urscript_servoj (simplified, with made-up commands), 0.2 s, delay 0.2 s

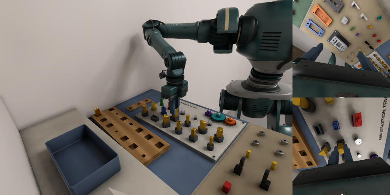R joints 63 100 -81 134 -100 74 -25, 266 -387 60, 0 0 -100, -87 49 0, 16. L joints 107 21 -90 74 -76 100 -126, 523 98 270, 0 0 -100, 0 -100 0, 110. Torso joints 411. Base. Camera 853 -295 420, -84 -31 -44, -30 95 -8
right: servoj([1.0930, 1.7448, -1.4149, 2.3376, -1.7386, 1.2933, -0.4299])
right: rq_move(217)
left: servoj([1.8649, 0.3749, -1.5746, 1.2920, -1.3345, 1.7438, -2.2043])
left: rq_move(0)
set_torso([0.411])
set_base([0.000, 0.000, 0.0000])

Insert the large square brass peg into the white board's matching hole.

right: servoj([1.0781, 1.7345, -1.4290, 2.3265, -1.7549, 1.2739, -0.4278])
right: rq_move(236)
left: servoj([1.8647, 0.3740, -1.5748, 1.2910, -1.3346, 1.7438, -2.2046])
set_base([0.000, 0.000, -0.0001])
